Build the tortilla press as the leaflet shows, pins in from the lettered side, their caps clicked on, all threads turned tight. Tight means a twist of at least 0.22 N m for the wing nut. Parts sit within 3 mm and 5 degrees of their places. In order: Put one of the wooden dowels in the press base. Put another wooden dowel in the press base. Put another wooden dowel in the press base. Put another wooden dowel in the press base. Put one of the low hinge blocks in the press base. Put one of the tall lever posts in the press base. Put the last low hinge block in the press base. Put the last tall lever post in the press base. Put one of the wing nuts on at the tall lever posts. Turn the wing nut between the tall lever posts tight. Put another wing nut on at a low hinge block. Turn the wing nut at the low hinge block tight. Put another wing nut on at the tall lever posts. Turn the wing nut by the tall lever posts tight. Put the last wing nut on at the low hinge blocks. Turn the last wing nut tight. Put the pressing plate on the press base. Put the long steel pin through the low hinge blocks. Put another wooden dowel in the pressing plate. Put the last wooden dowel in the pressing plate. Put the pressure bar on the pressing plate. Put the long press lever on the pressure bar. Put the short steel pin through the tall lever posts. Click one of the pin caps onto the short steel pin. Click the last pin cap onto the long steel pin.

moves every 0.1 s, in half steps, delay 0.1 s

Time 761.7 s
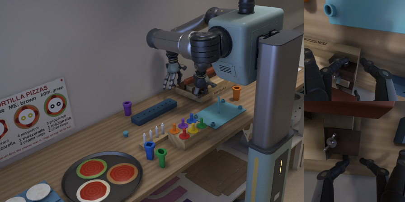C528 R524717714508599493438500422025t500478645i523603629m500521646r477603629e580608695 L559717676505595532427526436028t500523645i523399631m500478646r477398629e499611621

hold
R504498493
hold
R503498495
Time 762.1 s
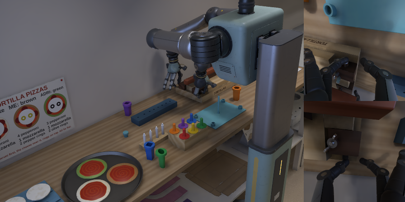C528 R524717714508599493438500422025t500478645i523603629m500521646r477603629e580608696 L559717676505595532427526436028t500523645i523399631m500478646r477398629e499611621

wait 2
R504498493t500501500 L497498501
R506498492 L496498502
R508498491 L494498506
R508500491
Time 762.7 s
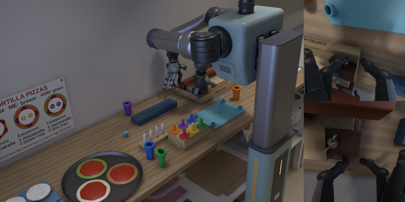C528 R524717714508599494438500422025t500478645i523603629m500521646r477603629e581608696 L559717676505595532427526437028t500523645i523399631m500478646r477398629e499611621

L494498506
Lm500499501
hold
hold
R511502488 L490498508m500498501
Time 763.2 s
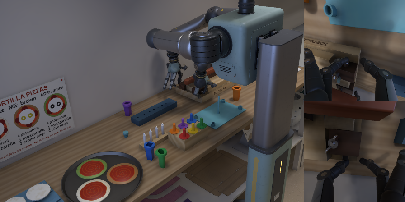C528 R524717714508600494438500422025t500478645i523603629m500521646r477603629e581608696 L559717677506595532427526437027t500523645i523399631m500479646r477398629e499611621

R513502485 L488498511
R514502483 L485498514
R517504482e504498501 L482498517
R517504482t500502500 Lm500497501
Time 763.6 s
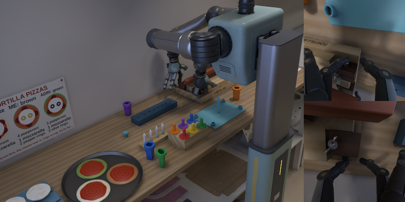C528 R525717714507600495438500421025t500477645i523603629m500521646r477603629e582607697 L559717677507595531426526438026t500523645i523399631m500480646r477398629e499611621

hold
R516504484 Lm500496502
Rt500503499
hold
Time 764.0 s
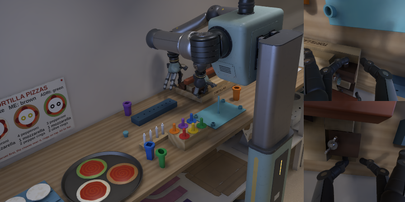C528 R525717714507600495439500421026t500477645i523603629m500521646r477603629e582606697 L559718677507595531426526438027t500523645i523399631m500479646r477398629e499611621

Rt500504499
R517506482 L480496518m500496501
R519506479 L479496520
R522506479t500504499 L477496520m500495502
R524506475 L475494522m500495502
R525508474 L474494524
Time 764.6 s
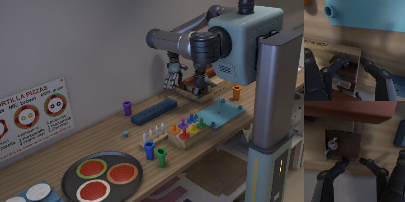C528 R525717714506600495439500421026t500477645i523603629m500521646r477603629e583606698 L559718677508595530425526438027t500523645i523399631m500479646r477398629e499611620

R526508472t500505498 L473494525m500494502
L470494526
R527508475t500506498
Rt500507498
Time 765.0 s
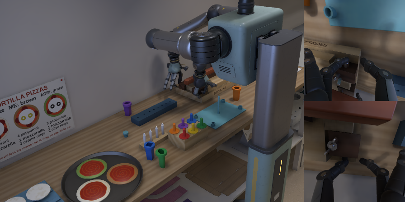C528 R525717713506600495439500420026t500476645i523603629m500521646r477603629e584606698 L559718677508595530425526439027t500523645i523399631m500479646r477398629e499611620

Lm500494502
Rt500508498 L473494525
R525508478 L475494522m500493502
R520506482 L479494517
R516506484t500508498 L484496513
R512504486 L488496511
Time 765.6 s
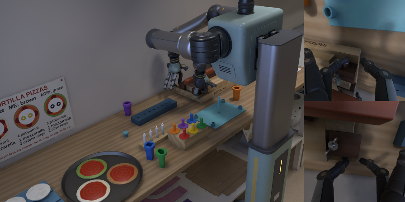C528 R525717714506600495439500421025t500478645i523603629m500521646r477603629e583606698 L559718676507595530425525439028t500523645i523399631m500478647r477398629e499611620

R508504488 L493496507
R504502493 L496496502
R502500497 L498496499e502498501
R499500497 L503496495e505496503
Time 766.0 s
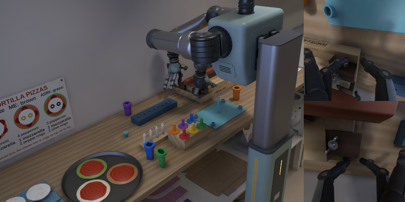C528 R525717714508599494438500421022t500481644i523603629m500521646r477603629e581607696 L559717676505595532426525437029t500523645i523399631m500477647r477398629e499611621

R494498501t500503499 L506498494m500496501
R493498503500502500500t500502499 L506498494
R500496507503504499500t500499500 Lm500501500
R509496508507506497500t500496501 Lm500504499
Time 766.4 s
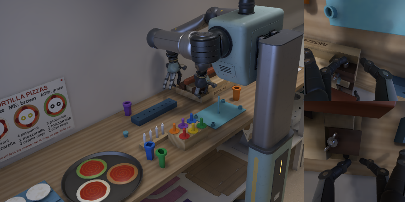C528 R524717715508599494437501423019t500483643i523603629m500521646r477603629e579608695 L560717676505594532427526436033t500523645i523399631m500473648r477398629e500611621

R513494509507506497500t500495501 L501500496m500505499
R513494509507506497500t500496501 Lm500504499
R513494509509506497500 Lm500502499
R513496506509506497500
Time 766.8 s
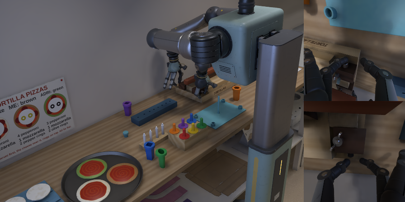C528 R526717718510599498434505425023t500479644i523603629m500521646r477603629e580607696 L560717675505594532427526436029t500524645i523399631m500478647r477398629e500611621

R511496498509506497500
R509498490511506495500
R509500487511508495500
R507500486512508496500
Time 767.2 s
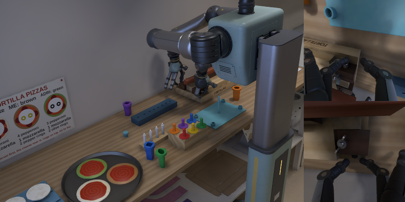C528 R528717718513599505431513429024t500479645i523603629m500521646r477603629e580607696 L560717675505595532427526436028t500524645i523399630m500478647r477398629e500611621

R509498487512508496500
R509498487511508495500
hold
hold
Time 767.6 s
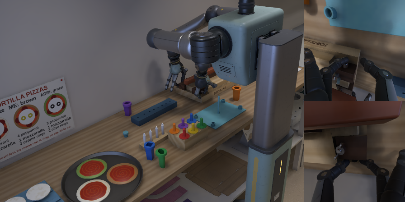C528 R530717716517598512427520435024t500479645i523603629m500521646r477603629e579606695 L560717675505595532427526436028t500524645i523399630m500478647r477398629e500611621

hold
R502498497 L501498498
Rt500501500m500499500
R503498495t500504500m500496500
R503498495
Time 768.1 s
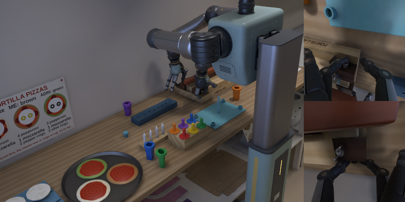C528 R530717716517598512427520435022t500480645i523603629m500519646r477603629e580606695 L560717675505595532427526436028t500524645i523399630m500478647r477398629e500611621

Rt500504500m500496500
R502498497t500504500m500495500
Rt500504500
Rt500504500m500495500
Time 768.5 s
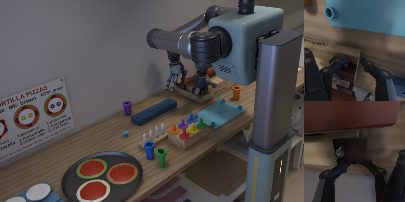C528 R530717715517598512427520435013t500484645i523603629m500515647r477603629e580606696 L560717675505595532427526436028t500524645i523399630m500478647r477398629e500611621

Rt500501500i500499501m500498499r500499501
Ri500497503m500498499r500497503
Ri500496504r500496503
Ri500497503r500497502
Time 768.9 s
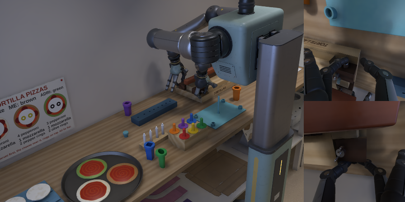C528 R530717715517598512427520435013t500484645i523601631m500515647r477600631e580606695 L560717675505594532427526436028t500524645i523399630m500478647r477398629e500611621

hold
Rt500501499r500498501
hold
hold
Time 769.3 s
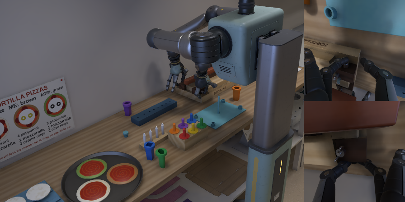C528 R530717715517598512427520435013t500484645i523599633m500515647r477597633e580606695 L560717675505594532427526436028t500524645i523399630m500478647r477398629e500611621

hold
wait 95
R499498497
R498498499
R499498502
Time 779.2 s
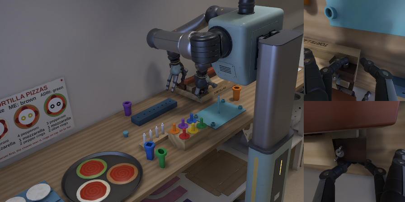C528 R530717715517598512427520435013t500484645i523599633m500515647r477596634e580606695 L560717675505594532427526436028t500524645i523399630m500478647r477398629e500611621

R499498502
hold
hold
Rt500502499m500495498r500500501
Rt500503499i500499501m500494498r500499501
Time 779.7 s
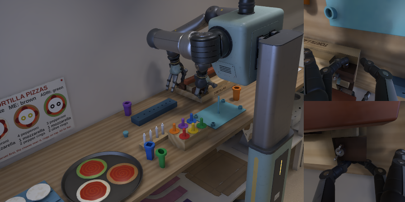C528 R530717716517598511427520435013t500484645i523599633m500514646r477597633e579607695 L560717675505594532427526436028t500524645i523399630m500478647r477398629e500611621

R498496499i500498502r500496503
Ri500497502r500494504
R500498500t500504499i500497502m500493498r500494504
R500498500t500505499i500496503m500492497r500494504
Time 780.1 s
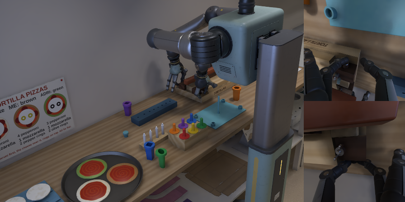C528 R530717716517598511427520435012t500484644i523595635m500514646r477592637e579607695 L560717675505594532427526436028t500524645i523399630m500478647r477398629e500611621

Rt500506498i500493505m500491496r500493504
Rt500507498m500490496r500493504
Rt500505498i500496502m500492497r500496502
R499496497t500502499i500502499m500497499r500502499
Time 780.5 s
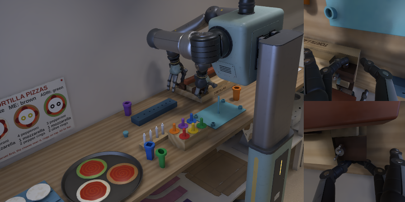C528 R530717716517598511427520435011t500484645i523589640m500513646r477584642e579607695 L560717675505594532427526436028t500524645i523399630m500478647r477398629e500611621

R501496496t500499500i500505497m500501500r500505498
R502498497r500504498
Rt500499500m500501500
Rt500498500m500501500
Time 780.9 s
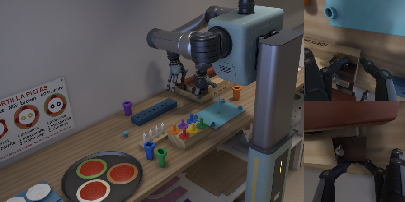C528 R530717716517598512427520435015t500483645i523594637m500515647r477588640e579607695 L560717675505595532427526436028t500524645i523399630m500478647r477398629e500611621

Rt500496500m500503500
Rt500495500i500503498m500505500r500505497
Ri500504497r500509494
Ri500507494r500510492
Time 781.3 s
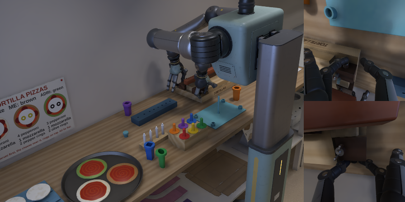C528 R530717716517598512427520435023t500479645i523595636m500519647r477593637e579607695 L560717675505594532427526436028t500524645i523399630m500478647r477398629e500611621

Ri500507494r500508493
R501494498t500498500i500504497m500502500r500506495 L499496497t500502500m500498500
R498484499t500495500i500504496m500505500 L503486495t500505500m500495500
R497474501t500492500i500503497m500508500 L506472492t500509500m500492500
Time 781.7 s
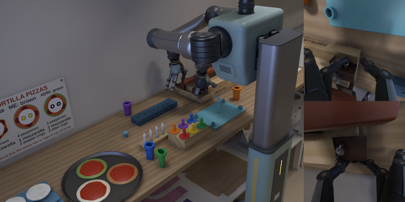C528 R529716716517598512427520435028t500476645i523600632m500522647r477602630e579606695 L560716675505594532427526436031t500525645i523399630m500476647r477398629e500610621

R500468500t500490500m500510500 L500458490500502500500t500511500m500489500
R504464498t500488500m500511500 L489448488498504499500t500512500m500488500
R508446496499492502500t500488500m500512500 L465440474494510501500t500512500m500488500
R517428497498484503500t500487500m500512500e533442522 L443440459492514502500t500511500m500490500e448446460
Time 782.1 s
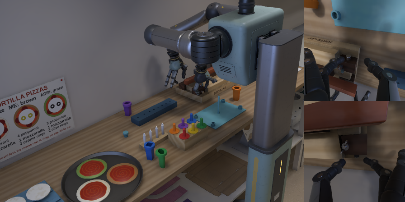C528 R530707717516598512428520433052t500465645i523602629m500534647r477602630e582600697 L557706672506595531425524439056t500537645i523399630m500463647r477398629e494603618

R539416500497478505500e560428533 L428446449492516502500e438444449
R558414500494474506500 L423454446492518502500e438448439
R573416503494472506500r500501499 L422458445492520502500
R580422503492470504500 L422460445491520503500
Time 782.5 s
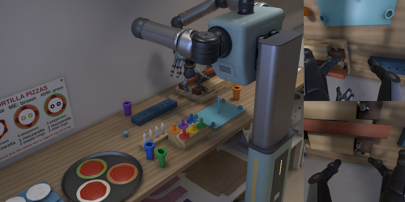C528 R541689717510599511442515420068t500456645i523602629m500542647r477602629e600584706 L540695661508597524417520448069t500544645i523399630m500458647r477398629e481592605

R584426504492470504500 L420462443491518503500
R584428504492472504500 L420464443491518503500
R584430504492472504500 L420464443492518504500e462462424
R586432505492472502500 L419462445492518504500e472460428
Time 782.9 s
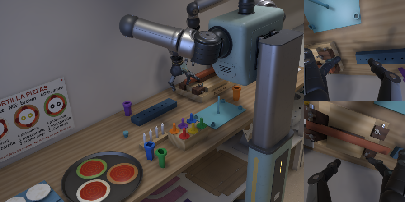C528 R559673719503600507461508408069t500456645i523602629m500542647r477603629e626575710 L522687649509598517410515459069t500544645i523399630m500457647r477398629e471584588

R587434503492472502500 L425462447492516504500
R588434506492472502500e595468485 L429464452493512503500
R586440505492474502500e586464476 L450474464496506502500
R580444503493480500500 L470482477
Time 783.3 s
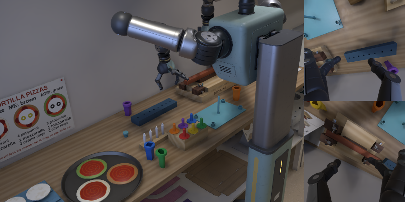C528 R580658721500600501483501402069t500456645i523602629m500542647r477603629e648569706 L507680639508599512406512467070t500544645i523399630m500457647r477398629e466578573

R561460503496488499500 L486488488
R538482501 L495492497
R519496501
R506502499
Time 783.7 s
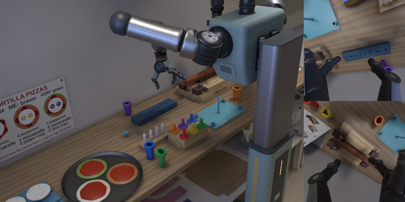C528 R587655721500600500486500401069t500456645i523602629m500542647r477603629e658569704 L506679638508599512406511467070t500544645i523399630m500457647r477398629e466577571

hold
R498500496 L501498496
hold
hold
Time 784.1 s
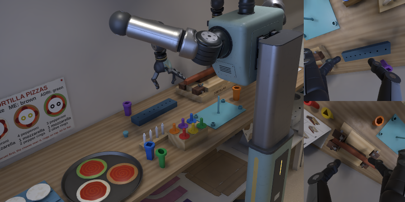C528 R587655721500600500486500401069t500456645i523602629m500542647r477603629e657569704 L506679638508599512406511467070t500544645i523399630m500457647r477398629e466577571

hold
hold
hold
hold
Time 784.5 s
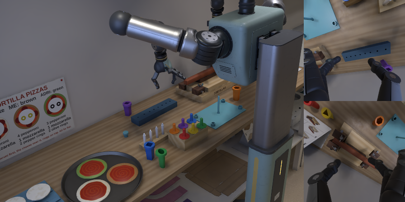C528 R587655721500600500486500401069t500456645i523602629m500542647r477603629e657569704 L506679638508599512406511467070t500544645i523399630m500457647r477398629e466577571

hold
R502498497
hold
hold
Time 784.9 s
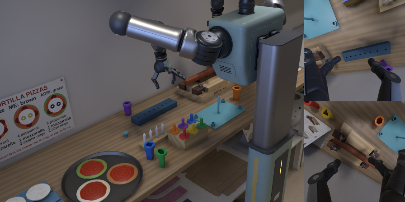C528 R587655721500600500486500401069t500456645i523602629m500542647r477603629e657569704 L506679638508599512406511467070t500544645i523399630m500457647r477398629e466577571

done
